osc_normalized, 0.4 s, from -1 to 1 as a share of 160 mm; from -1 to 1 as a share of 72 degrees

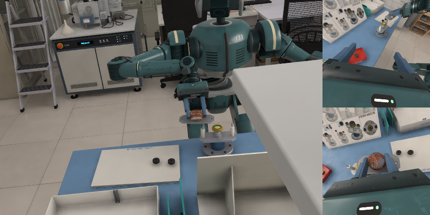R 519 -198 149, 84 -2 -55, -3 -100 -1, 46. L 463 206 205, 32 -83 -46, -94 -34 -4, 110. Camera 1476 -317 719, -88 0 -48, 6 99 -10

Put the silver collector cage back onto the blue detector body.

[-0.193, 0.342, -0.010, -0.001, -0.001, 0.058, 0.26, 0.000, 0.000, 0.000, 0.000, 0.000, 0.000, -1.00]
